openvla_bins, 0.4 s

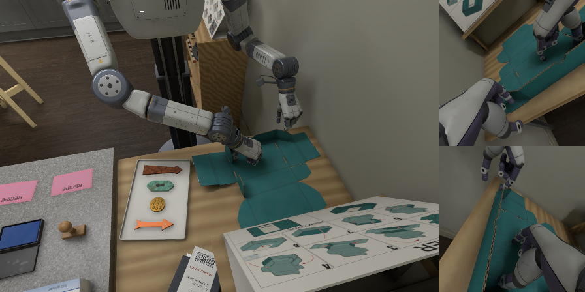R 106 47 871, -1 59 81, 100 0 1, 48, tips 15 3 125, 15 89 126, 6 44 74, -10 40 67, -22 39 59. L 250 -82 926, -1 59 81, -29 -78 56, 23, tips 15 -19 125, 15 -71 126, 6 -43 74, -10 -40 66, -21 -39 59. Base. Camera 747, 2 -59 -81

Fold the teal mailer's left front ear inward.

128 128 128 128 128 128 88 128 135 128 127 113 129 128 128 126 128 128 125 128 128 126 113 144 116 128 126 125 4 128 119 128 129 135 128 128 128 128 128 128 128 128 128 128 128 128 128
